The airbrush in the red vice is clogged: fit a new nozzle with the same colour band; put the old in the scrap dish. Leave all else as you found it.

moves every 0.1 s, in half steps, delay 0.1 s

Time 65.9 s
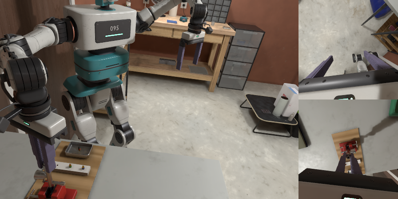C532 R445620342500600500420500561017e404567403 L560605503500600500427500431128e554526577

R500500500500602500500
R500498500500602500500
R500498500500602500500e498494500
R500498500500602500500
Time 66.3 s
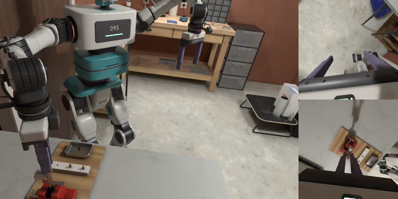C532 R445620342500600500487500599017e404567403 L560605503500600500427500431128e555525577

R500498500500602500500
R500498500500602500500
R500498500500602500500
R500498500500602500500
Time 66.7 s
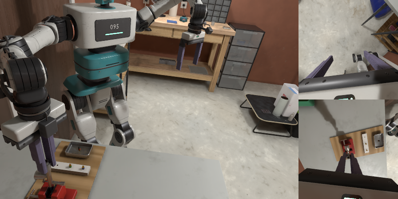C532 R445620342500600500561500579017e404568403 L560605503500600500427500431128e555525577

R500498502500602500500
R500498502500602500500e500498500 Le498500500
R500498502500602500500
R500498502500602500500
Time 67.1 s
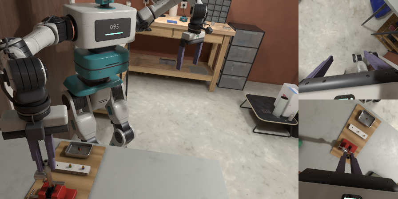C532 R445620341500600500597500523017e404568403 L560605503500600500427500431128e555524577

R500498500500600500500
R501498502500600500500
R501498502500602500500e502496500 Le500502500
R502498500500602500500
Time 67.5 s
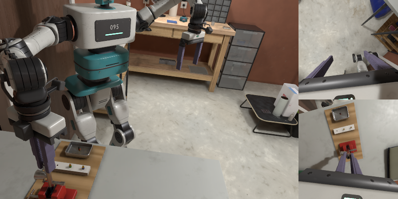C532 R445620341500600500585500448017e405569403 L560605503500600500427500431128e555524577

R502498500500602500500
R502498500500602500500
R502498500500602498500
R502498500500602500500
